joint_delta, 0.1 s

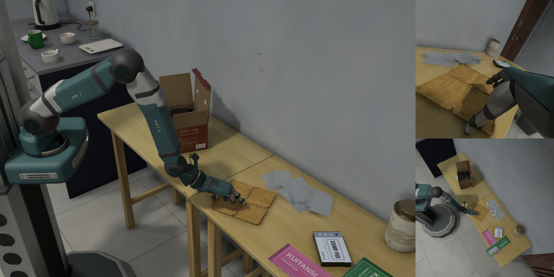R joints 7 53 113 -39 28, 646 -41 24, 34 24 -91, 86 -48 20, 72, tips 15 -13 123, 15 104 124, 6 44 74. Torso joints 612. Base. Camera 550 -1075 923, 2 85 -53, 100 -3 -1

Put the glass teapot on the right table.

R500491504510501499t500500500i500502500m500500500 B500500500
